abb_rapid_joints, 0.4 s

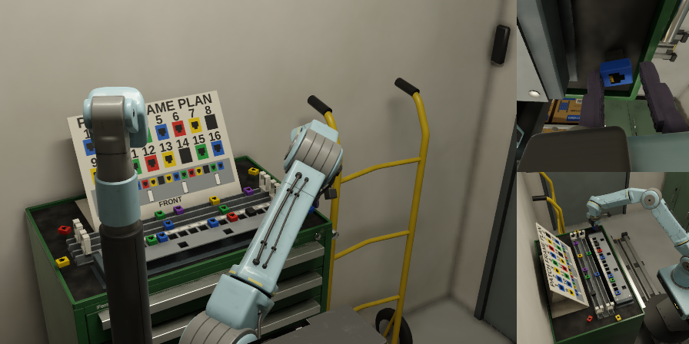R joints 65 50 33 72 -50 78 -69, 473 -466 37, 0 0 -100, 29 -96 0, 33. Torso joints 543. Base. Camera -705 373 886, 77 -45 -46, -50 -87 1
MoveAbsJ [65.4,50.0,33.2,71.9,-49.6,77.9,-69.3], vmax, fine, tool0;
g_MoveTo 32.6;
Set_torso [543.0];
Set_base [0.0,0.0,0.0];

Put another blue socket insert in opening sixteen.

MoveAbsJ [65.4,50.0,33.2,72.0,-49.5,77.9,-69.1], vmax, fine, tool0;
g_MoveTo 0.0;
